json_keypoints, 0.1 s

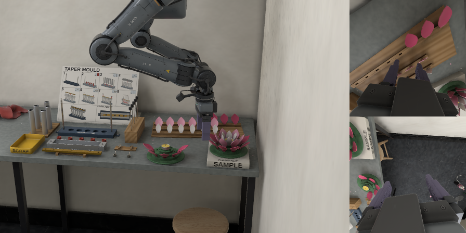R 140 -250 242, 0 0 -100, 0 -100 0, 94. L 265 369 99, 13 -7 -99, 61 -78 13, 46. Base. Camera -158 -1797 898, 11 93 -36, 99 -12 1
{"right": {"points": [139.6, -249.5, 362.1, 139.6, -192.6, 242.1, 139.6, -306.6, 242.2]}, "left": {"points": [249.3, 377.0, 217.5, 284.8, 342.9, 103.2, 244.2, 394.3, 94.3]}, "base": [0.0, 0.0, 0.000]}

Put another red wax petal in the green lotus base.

{"right": {"points": [139.7, -249.7, 362.1, 139.7, -192.7, 242.1, 139.7, -306.7, 242.1]}, "left": {"points": [285.1, 394.6, 210.9, 321.6, 373.9, 93.8, 263.1, 404.3, 88.8]}, "base": [-0.2, 0.0, 0.000]}
